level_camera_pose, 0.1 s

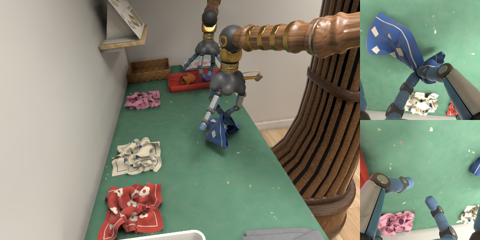R 92 488 1233, -13 98 -18, -58 -22 -78, 40, tips 0 -30 179, 146 0 157, 0 30 179, -146 0 157. L 122 475 788, -8 99 7, 76 10 -65, 0, tips 0 5 176, 146 0 157, 1 -14 175, -145 0 159. Base. Camera 644, -5 52 85, 99 10 0
R523622558487598482442478422040t500500500i500500500m500500500r500500500 L530619447492599507576510435000t500500500i500500500m500500500r500500500 B500500500

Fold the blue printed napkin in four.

R524623555488598484440480422040 L530623443493600506576509435000t500496498m499509495r498500498
